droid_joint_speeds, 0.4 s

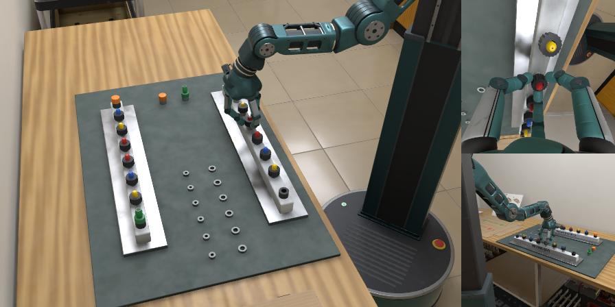R joints 45 32 61 -8 -65 -163, 431 -360 945, -9 15 -98, -49 85 17, 26, tips 0 -19 153, 20 11 152, -19 11 153. Torso joints 840. Base. Camera 1406 199 1804, -64 -40 -66, -54 84 0

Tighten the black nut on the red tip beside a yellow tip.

[-0.04, 0.02, -0.04, -0.39, -0.16, 0.85, 0.94, 0.000, 0.027, -0.017, -0.036, -0.021, -0.021, 0.038, -0.022, -0.021, 0.000, 0.000, 0.000, 0.000]
